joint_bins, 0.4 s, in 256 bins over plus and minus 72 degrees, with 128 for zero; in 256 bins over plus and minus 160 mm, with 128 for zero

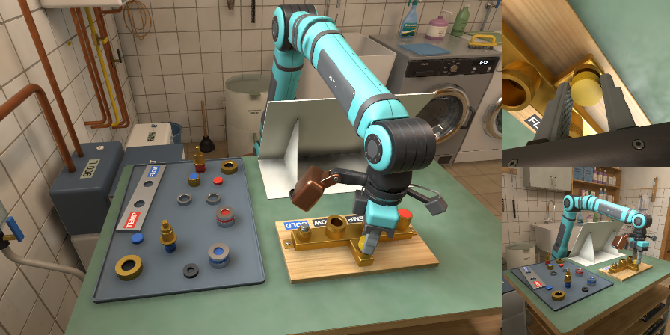R joints -5 15 87 0 78 117, 805 61 907, 0 0 -100, 93 -38 0, 30. Base. Camera 1201 -222 1392, -81 10 -58, 12 99 0

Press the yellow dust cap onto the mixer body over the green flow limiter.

128 128 129 128 126 128 37 128 128 128
